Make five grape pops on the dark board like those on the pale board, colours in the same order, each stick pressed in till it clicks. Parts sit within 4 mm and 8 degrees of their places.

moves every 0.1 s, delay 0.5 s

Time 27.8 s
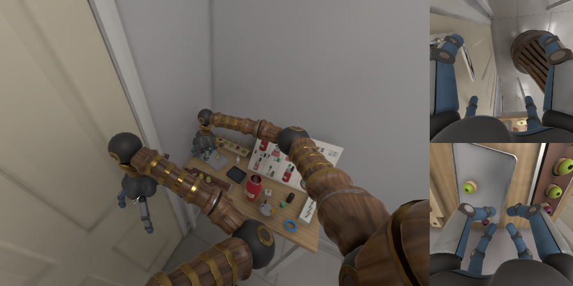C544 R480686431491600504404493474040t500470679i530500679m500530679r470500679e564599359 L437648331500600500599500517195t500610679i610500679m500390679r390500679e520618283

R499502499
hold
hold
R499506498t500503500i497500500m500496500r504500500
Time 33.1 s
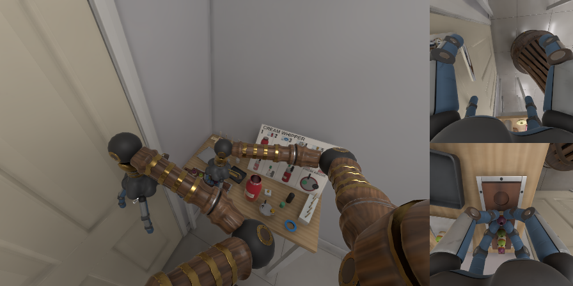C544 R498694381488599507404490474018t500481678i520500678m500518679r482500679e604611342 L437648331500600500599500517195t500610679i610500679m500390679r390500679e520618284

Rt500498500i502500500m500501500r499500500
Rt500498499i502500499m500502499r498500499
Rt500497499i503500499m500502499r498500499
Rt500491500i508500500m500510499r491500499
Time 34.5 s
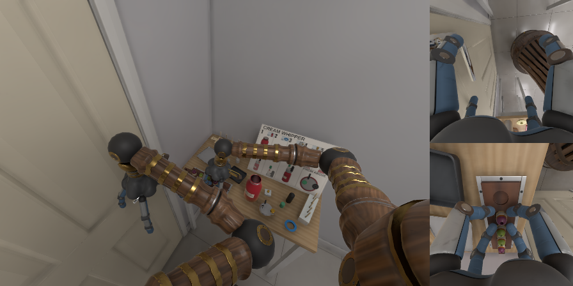C544 R498693381488599507404490474045t500465679i530500679m500530679r471501678e604610343 L437648331500600500599500517195t500610679i610500679m500390679r390500679e520618284

R503501549499500497500t500499500i503500501m500503501r497500501e477492513
R502503549500500497500t500500501r496500501e474492514
R502504549500500498500i505500502e472494513
R502503548500500498500e470495512
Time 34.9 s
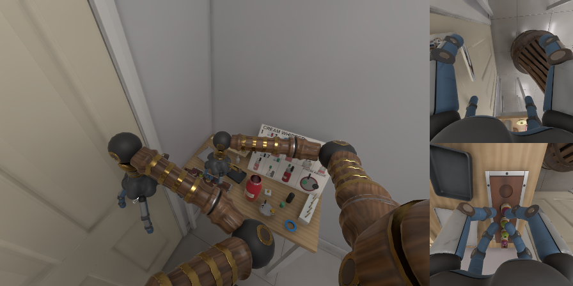C544 R499685388491599506404493474034t500471677i525500677m500525677r475500677e601603347 L437648331500600500599500517195t500610679i610500679m500390679r390500679e520618284

R502501546500501497500r499500501e465496512
R502501540500501497500e465496511
R501502532500500498500e468497509
R501504522500500498500e474499506
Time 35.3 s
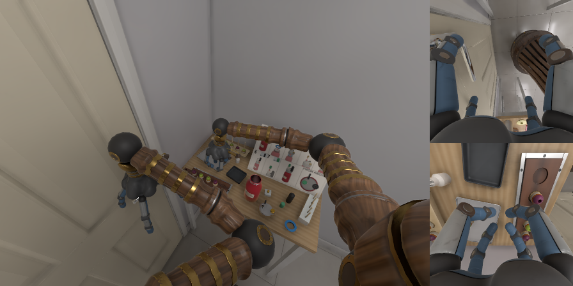C544 R501686410495600502403496474038t500470678i528500678m500528678r472500678e590600353 L437648331500600500599500517195t500610679i610500679m500390679r390500679e520618283

R500506511501500498500
R500505503
R500502500
hold
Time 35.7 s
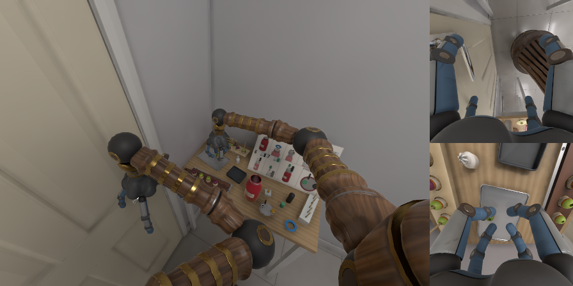C544 R503687429498600500403498475039t500470679i530500679m500529678r470500679e576598358 L437648331500600500599500517195t500610679i610500679m500390679r390500679e520618283

hold
hold
R499506498t500506500i495500500m500496501r505500500
R500513498
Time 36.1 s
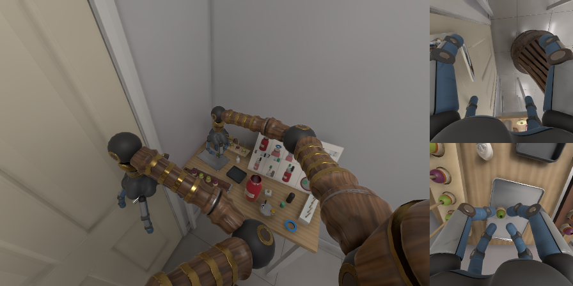C544 R504689434500600500403500475039t500470679i530500679m500529678r470500679e573598358 L437647331500600500599500517195t500610679i610500679m500390679r390500679e520618283

R500514498t500506500i495500500m500496500r505500500
R499510499t500506500i494500500m500494500r506500500
R499505498t500506500i495500500m500494500r506500500
Rt500506500i494500500r506500500
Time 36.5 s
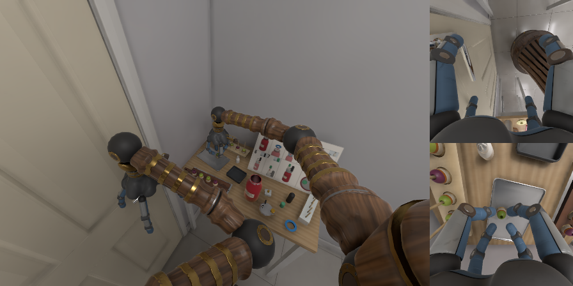C544 R503690434500600500403500475039t500470679i530500679m500529678r470500679e572599358 L437647331500600500599500517195t500610679i610500679m500390679r390500679e520618283

Rt500506500i494500500m500494500r506500500
Rt500501499i494500499m500499499r502500499
Rt500504498i496500497m500494497r505500497
Rt500507495i492500494m500489494r510500494
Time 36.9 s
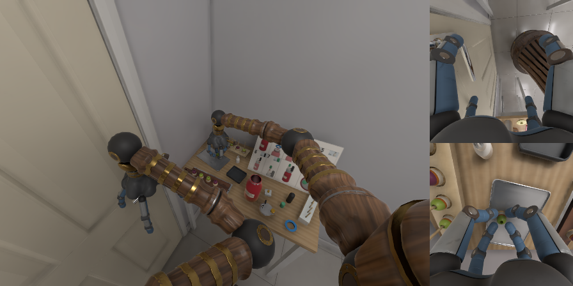C544 R503696434500600500403500475026t500478679i523500679m500524679r476500679e571601358 L437647331500600500599500517195t500610679i610500679m500390679r390500679e520618283

Rt500510495i488500493m500485493r514500493
Rm500486493
R499495499
R499489499
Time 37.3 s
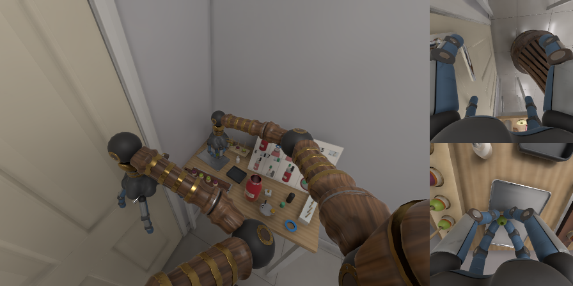C544 R503695434500600500403500475021t500481680i520500680m500522680r479500680e571601358 L437647331500600500599500517195t500610679i610500679m500390679r390500679e520618283

R500481494
R501476485e513488501
R503477471
R504484456
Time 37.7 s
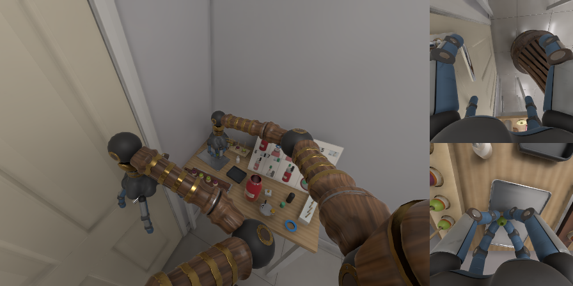C544 R503695434500600500403500475018t500483679i519500679m500520679r481500679e571601358 L437647331500600500599500517195t500610679i610500679m500390679r390500679e520618283

R505491447e534502490
R505493444e531502490
R505493444e528503489
R504493444e526504488
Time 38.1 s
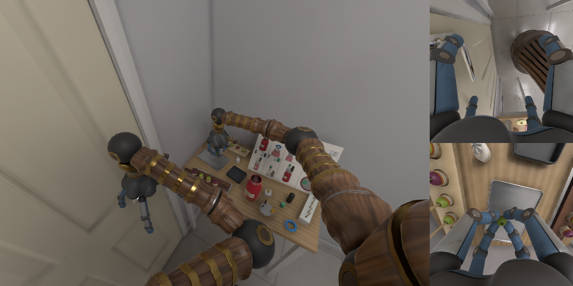C544 R504688430500600501403500475018t500483679i519500679m500520679r481500679e580597357 L437648331500600500599500517195t500610679i610500679m500390679r390500679e520618283

R504494445e522504489
R504495447e520505489
R504496454e515504491
R503500462
